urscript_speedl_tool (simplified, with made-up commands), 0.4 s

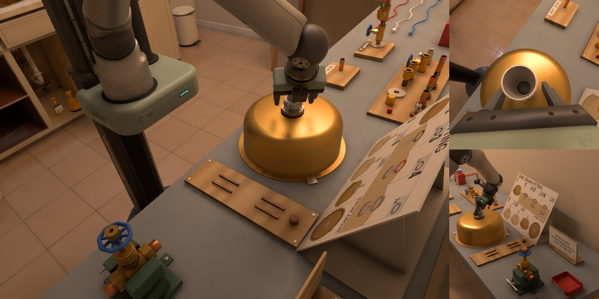R 134 431 654, 3 85 53, 100 -1 -5, 74. Camera 584, -7 67 74, 100 10 0

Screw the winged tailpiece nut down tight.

speedl(in_tool([0.001, 0.005, 0.003, 1.18, 0.00, -1.89]), a=5)
rq_move(84)
